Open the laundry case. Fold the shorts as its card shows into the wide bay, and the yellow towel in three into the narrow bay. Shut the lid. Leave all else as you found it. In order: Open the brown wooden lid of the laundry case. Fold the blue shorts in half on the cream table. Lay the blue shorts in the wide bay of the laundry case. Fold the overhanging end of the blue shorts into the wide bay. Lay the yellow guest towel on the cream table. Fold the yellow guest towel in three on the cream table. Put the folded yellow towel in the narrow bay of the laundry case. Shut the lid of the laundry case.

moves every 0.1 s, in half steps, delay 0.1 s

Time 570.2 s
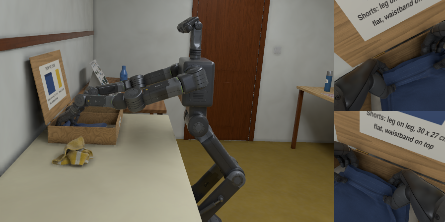C514 R368645735501593463400499493029t515525624i521569625m504569625r487567622l472569609e461590792 L370645701497597524600501508029t515475624i521430625m504431625r488435621l472431609e469589662

Lt500498500
Rt500501500i500499500
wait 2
R502496500
hold
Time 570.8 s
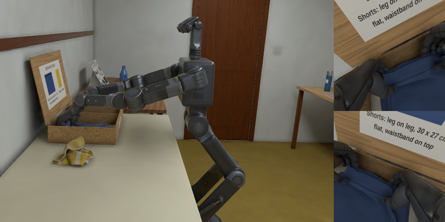C514 R368645735501593463400499493027t515526624i521568626m504568625r487568622l473570609e461590792 L370645701497597524600501508026t515474624i521433625m504433625r488433622l472430609e469589662

L504496499
hold
L504496499
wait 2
R502484500501504504500 L502482500501498506500
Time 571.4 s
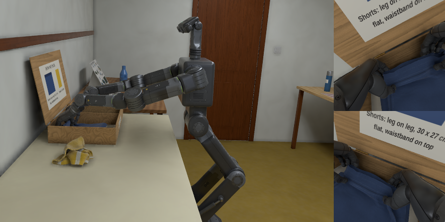C514 R368645735501593463400499493027t515526624i521568626m504568625r487568622l473570609e461589792 L370645701497597524600501508026t515474624i521433625m504433625r488433622l472430609e469589662

R500468498499504510500 L500468500499498510500
R500460498500504512500e497486525 L502460500500496512500
R500462500499504510500 L502460502499498510500
R500462500499504508500 L502462500499498510500
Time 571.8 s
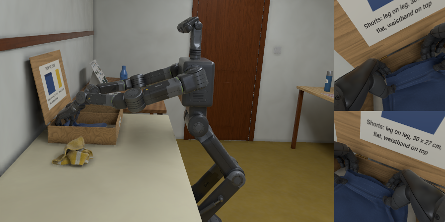C514 R367640735495593463400493496027t515526624i521568626m504568625r487568622l473570609e461587797 L369639701490597524599508510026t515474624i521433625m504433625r488433622l472430609e470589657

R502462500499504508500 L502462500499498508500e500488484
R506462503501504508500 L506464497499498508500e501486480
R511462505505502507500 L512464496497498506500
R515464508507502507500 L515466494495498505500
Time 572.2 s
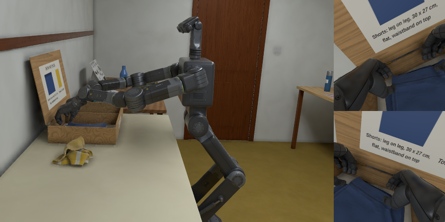C514 R367632736488592463401487499027t515526624i521568626m504568625r487568622l473570609e461585801 L369632701484596522598514511026t515474624i521433625m504433625r488433622l472430609e471586652

R517466508507502505500 L517466494495498505500
R517466510507502505500 L517466492495500505500
R517466508509500505500 L517466492495500505500
R515466510509500505500 L517466490495500505500
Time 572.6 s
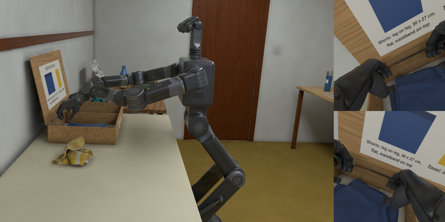C514 R370625738484593468402483499027t515526624i521568626m504568625r488568622l473570609e462583806 L372625699480596518598518511026t515474624i521433625m504433625r488433622l472430609e472585647

R515466510509500505500 L519466491495500505500
R515466510509502505500 L519466491495498505500
R517466508509502505500 L517466494495498505500
R517464510509502505500 L517466494495500505500
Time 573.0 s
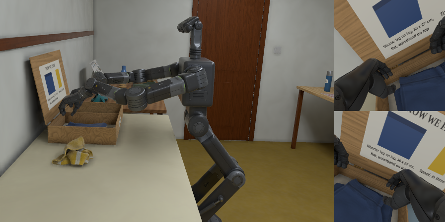C514 R372619740480595474402479499027t515526624i521568626m504568625r488568622l473570609e462580810 L376619697477596514597522511026t515474624i521433625m504433625r488433622l472430609e473583643

R515468508507502505500 L517470494496500503500
R511478505504500503500 L511480494498500502500
L506490497
hold
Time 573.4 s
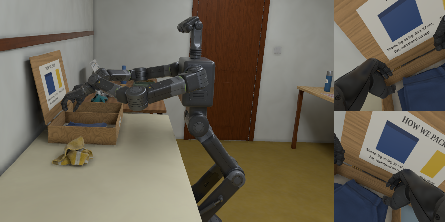C514 R374614741477595478403476498027t515526624i521568626m504568625r488568622l473570609e462579812 L378614696474596512596524511026t515474624i521433625m504433625r488433622l472430609e474582640

hold
hold
R534484512506500497500t500495500i500505500m500506500r500506500l500505500e505486522 L534484495496500497500t500506500i500494500m500494500r500494500l500494500
R566470523511500494500t500489500i500511500m500511500r500511500l500509500e512478543 L567470489491500493500t500512500i500488500m500489500r500488500l500489500e513482462
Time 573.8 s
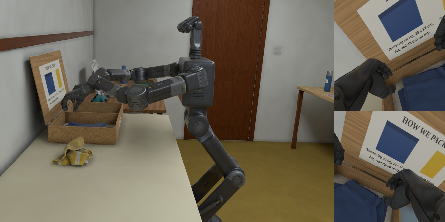C514 R375614741477595479403477498027t515526624i521568626m504568626r487568622l473570609e463578813 L378614696475596512596524511026t515474624i521433625m504432625r488432622l472430609e474582639

R583462529515498494500t500484500i500516500m500516500r500513500l500515500e517474550 L585462486489500491500t500516500i500484500m500484500r500487500l501486500e518478453
R585464529515498494500t500483500i500517500m500516500r500515500l500514500e516476544 L585464486491500491500t500517500i500483500m500483500r500485500l501486500e517480459
R581464529515498494500r500512500e516474540 L583464487491500491500i500489500r500488500e517480463
R579466530515500492500e515474534 L581466485491500491500m500494500
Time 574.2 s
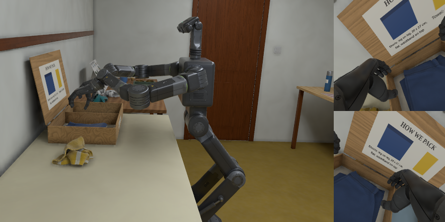C514 R391607748481597488402480495062t515508625i521586626m504586626r487585622l472587609e466573823 L395607693480598505598520509063t515492625i521414626m504414625r488415622l473412609e478578630

R579466530515500492500e514472530 L581466485490502489500l500498499
R574468526513498492500 L577466486491502491500
R551478517509498495500 L553476491493500493500
R521490507
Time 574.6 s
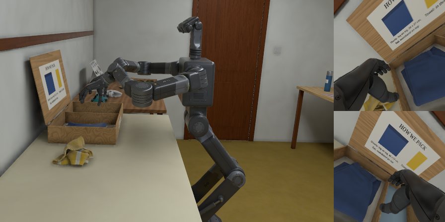C514 R406601754485599498401485493069t515505624i521589626m504589626r487590622l472589609e469568829 L411600690485599499599515507070t515496624i521411626m504411625r488410622l473412609e481574625

L502498502500500498500
hold
L502498500
B500502500
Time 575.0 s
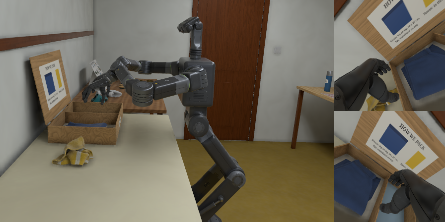C514 R407601754486599499401486493069t515505624i521589626m504589626r487590622l472589609e469568829 L411600690486599498599514507070t515496624i521411626m504411625r488410622l473412610e481574625

B498509500
B495519500
B492529500
B491538501
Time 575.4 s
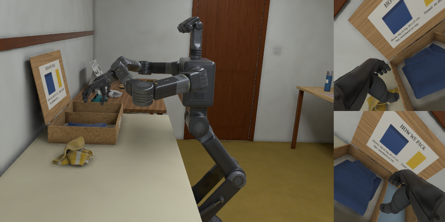C514 R408601751486599498401486493069t515505624i521589626m504589626r487590622l472589609e471568822 L413600686486599498599514507070t515496624i521411626m504411625r488410622l473412610e484574617

B489547501
B487553501
B485558500
B485561501
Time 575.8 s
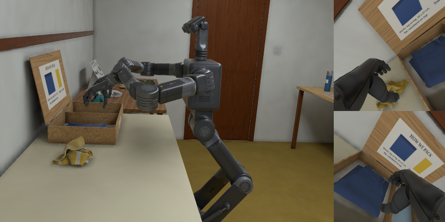C514 R415600728486599499401486493069t515505624i521589626m504589626r487590622l472589609e478568801 L420600664486599498599514508070t515496624i521411626m504411625r488410622l473412610e491574596

B484564501
B484564501
B485562500
B486560501
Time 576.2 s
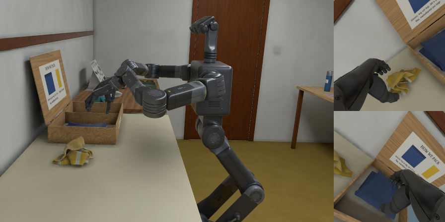C514 R424600701486599499401486492069t515505624i521589626m504589626r487590622l472589609e487568774 L429600637486599498599514508070t515496624i521411626m504411625r488410622l473412610e500574569

B486557501
B488550501
B489543500
B491534500
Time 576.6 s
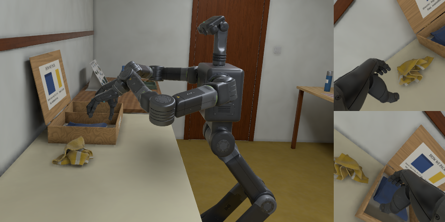C514 R431600678486599499401486492069t515505624i521589626m504589626r487590622l472589609e493568752 L436600613486599499599514508070t515496624i521411626m504411625r488410622l473412610e507574547

B494525500
B497515500
hold
hold
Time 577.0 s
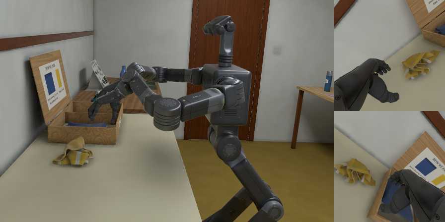C514 R434600668486599499401486492069t515505624i521589626m504589626r487590622l472589609e496568745 L440600604486599499599514508070t515496624i521411626m504411625r488410622l473412610e509574540

hold
hold
hold
hold
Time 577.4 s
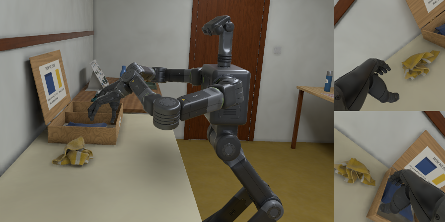C514 R434601670486599499401486492069t515505624i521589626m504589626r487590622l472589609e496568745 L439600605486599498599514508070t515496624i521411626m504411625r488410622l473412610e509574540

hold
hold
hold
L501512510500500512500t500496500i500503500m500503500r500503500l499500500
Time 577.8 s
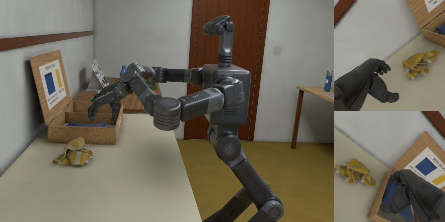C514 R434600669486599499401486492069t515505624i521589626m504589626r487590622l472589609e496568745 L439600605486599498599514508070t515496624i521411626m504411625r488410622l473412610e509574540

L502526518499500524500t500495500i500505500m500505500r500504500l499502500
L503534524498500531500t500495500m500505500r500504500l499501499
L503532524498500531500t500499500i500499500m500501500r500505500l499500499
L503534526498502531500t500489500i500505500m500503500l499498498
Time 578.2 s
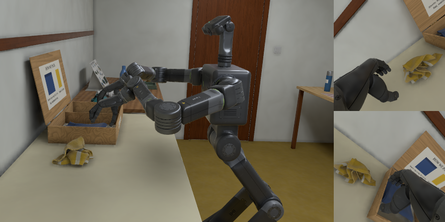C514 R434600669486599499401486492069t515505624i521589626m504589626r487590622l472589609e496568745 L439605608470595497595530508061t515491624i521415625m504415625r488414622l473417611e510581540

L501534524498502531500t500498500i500502500r500501500l499494498
L501532522498500531500t500492500i500505500r500501500l500498498
L501534524498500531500t500503500i500500499
L499534524498500531500i500499500l500502500e504536516
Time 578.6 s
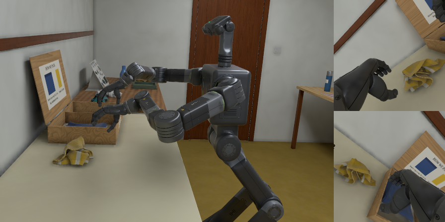C514 R434600669486599499401486492069t515505624i521589626m504589626r487590622l472589609e496568745 L438612613451587496587550507052t515485625i521419626m504418625r488417622l473414609e512590543

L497534523498500531500i500499500
L493532521498500531500
L491534521498500531500
L491532523498500531500
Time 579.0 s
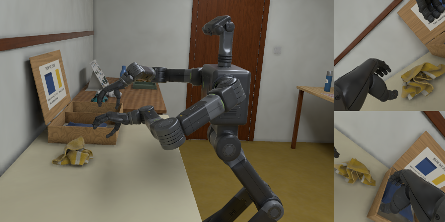C514 R434600669486599499401486492069t515505624i521589626m504589626r487590622l472589609e496568745 L436619618433574495574567506056t515488625i521418625m504418625r488417622l472415609e513597547

L491532523498500531500
L491532521498500531500
L491532521498500531500e501530536
L491534521498500531500
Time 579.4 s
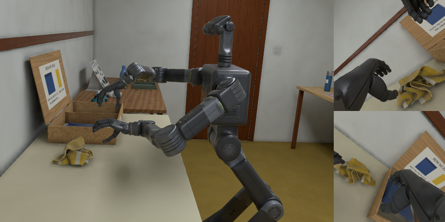C514 R434600669486599499401486492069t515505624i521589626m504589626r487590622l472589609e496568745 L433626623419558494558581505056t515488625i521418625m504418625r488417622l472415609e514605554

L491530519498500529500
L496518513498500518500
L499504504
hold
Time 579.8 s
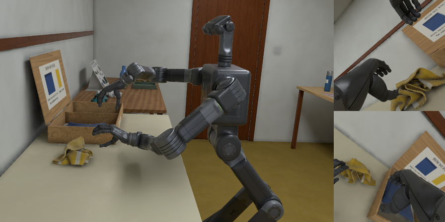C514 R434600669486599499401486492069t515505624i521589626m504589626r487590622l472589609e496568745 L431631626410544493544590503056t515488625i521418625m504418625r488417622l472415609e514609560

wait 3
L502498498
hold
L502498498
hold
hold
L491502507500500502500t500495500i500505500m500505500r500505500l500505500
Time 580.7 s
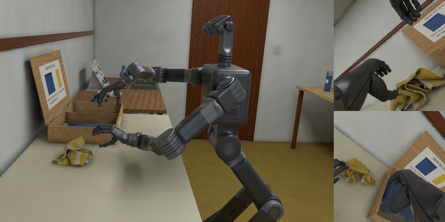C514 R434600669486599499401486492069t515505624i521589626m504589626r487590622l472589609e496568745 L431631626411544493544590503056t515488625i521418625m504418625r488417622l472415609e514609560

L482506517
L477508523500502502500t500495500i500505500m500505500r500505500l500505500
L479508523500502502500t500496500i500505500m500505500r500505500l500505500
L479506521499500504500t500496500i500505500m500505500r500505500l500505500
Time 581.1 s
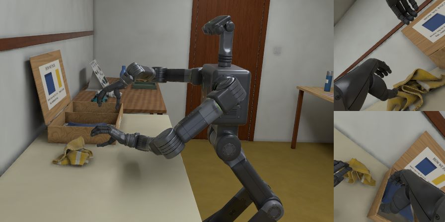C514 R434600669486599499401486492069t515505624i521589626m504589626r487590622l472589609e496568745 L426632629410543494543590503046t515484625i521423625m504423625r488423622l472421609e512610565

L479506521t500496500
L479508521500500502500t500496500i500502500m500501500
L479508521t501487497i500507499m500504499
L479508521500500502500t500497500i500502500m500501500
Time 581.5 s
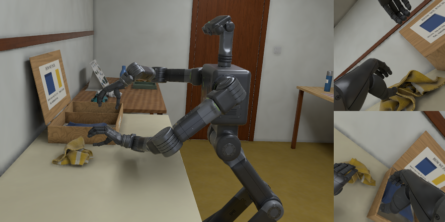C514 R434600669486599499401486492069t515505624i521589626m504589626r487590622l472589609e496568745 L421634634409541493541591503036t515479625i521428625m504427625r488427622l472425609e511611572

L476508519t499502500i500499500
L474508514500502502500t499506501e488494534
L471506508501500504500m500499500e488492532
L470506502
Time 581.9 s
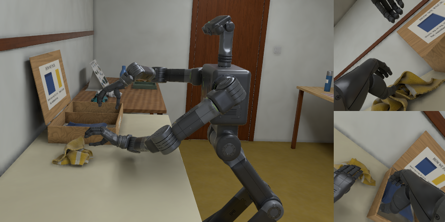C514 R434600670486599499401486492069t515505624i521589626m504589626r487590622l472589609e496568745 L416637638409540494540592503035t515478624i521428625m504428625r488427622l472425609e508610580

L470508502500500502500
L470502500
L469500498
L469498496
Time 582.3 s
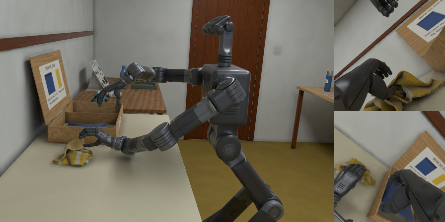C514 R434600670486599499401486492069t515505624i521589626m504589626r487590622l472589609e496568745 L409638638408539494539592503036t515478624i521428625m504428625r488427622l472425609e507610586

L471496496
L481496496
hold
hold
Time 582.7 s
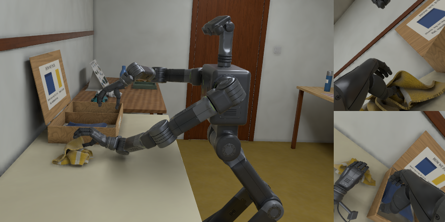C514 R434600670486599499401486492069t515505624i521589626m504589626r487590622l472589609e496568745 L403638638408539494539592503036t515478624i521428625m504428625r488427622l472425609e506608589

L504496499
hold
hold
L497492494498500502500
L493484491499500504500
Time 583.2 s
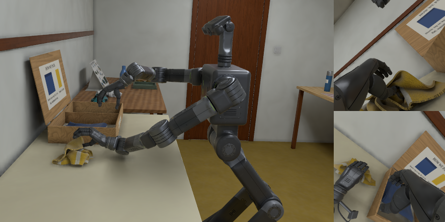C514 R434600670486599499401486492069t515505624i521589626m504589626r487590622l472589609e496568745 L403638638408538493538592502036t515478624i521428625m504428625r488427622l472425609e506608589

L492480487499500506500
L496482484501500506500
L500484482501500506500
L504482481501500506500
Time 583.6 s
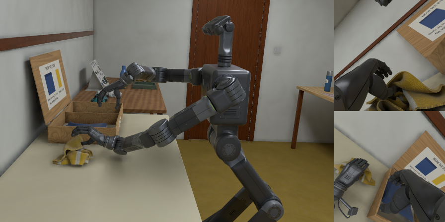C514 R434600670486599499401486492069t515505624i521589626m504589626r487590622l472589609e496568745 L402634635406535493535594502036t515478624i521428625m504428625r488427622l472425609e506607587

L505482479499500506500
L506484481499500506500
L505488479
L507492477
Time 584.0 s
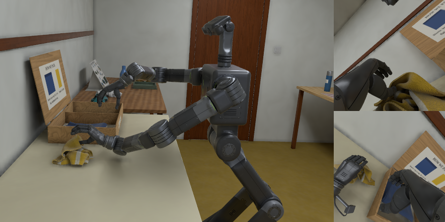C514 R434600669486599499401486492069t515505624i521589626m504589626r487590622l472589609e496568745 L403632631405531493531595502036t515478624i521428625m504428625r488427622l472425609e506607583

L509494475
L509496475
L509496475e499496478
L509496477e499494480
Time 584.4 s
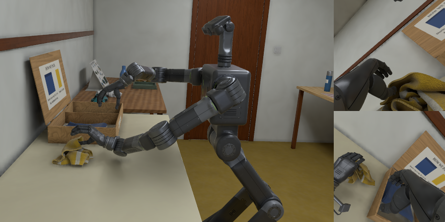C514 R434600669486599499401486492069t515505624i521589626m504589626r487590622l472589609e496568745 L404631626405531493531595502036t515478624i521428625m504428625r488427622l472425609e506607577

L507496475e499496480
L507496479
L506496485
hold
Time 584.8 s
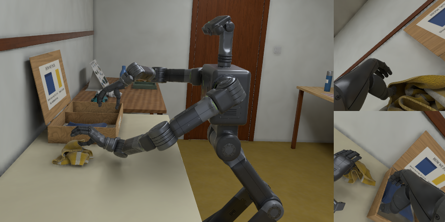C514 R434600669486599499401486492069t515505624i521589626m504589626r487590622l472589609e496568745 L405631622405531493531595502036t515478624i521428625m504428625r488427622l472425609e507606573

hold
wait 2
L500500498501500496500t500495500i500504500m500505500r500506500l500505500
L498500498501498490500
L496500497502498488500i500504500m500505500r500506500l500505500
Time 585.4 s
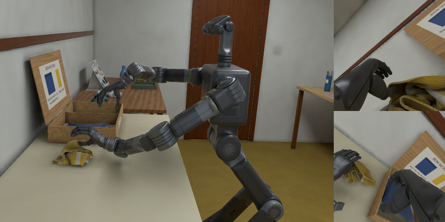C514 R434600669486599499401486492069t515505624i521589626m504589626r487590622l472589609e496568745 L405631622406533493533594502031t515476624i521430625m504430625r488430622l472428609e506606573

L496500499502500488500t500496500i500504500m500505500r500506500l500505500
L496500497500500486500t500496500i500504500m500505500r500506500l500505500
L498498498500500486500t500496500i500504500m500505500r500506500l500505500
L498500498502500488500t500496500i500505500m500505500r500506500l500505500
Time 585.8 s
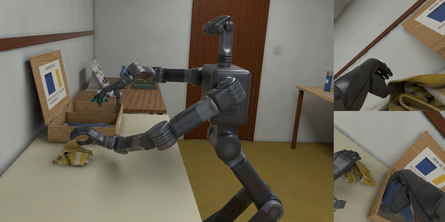C514 R434600669486599499401486492069t515505624i521589626m504589626r487590622l472589609e496568745 L404632622410542493542591503021t515471624i521435625m504436625r488438622l472434609e506604571

L500502500502500488500t500496500i500505500m500505500r500506500l500505500
L500502498500500486500t500496500i500505500m500505500r500506500l501505500
L500502498500500486500t500496500i500505500m500505500r500506500l501506500
L502502498502500488500t499496500i500505500m500505500r500506499l500505500
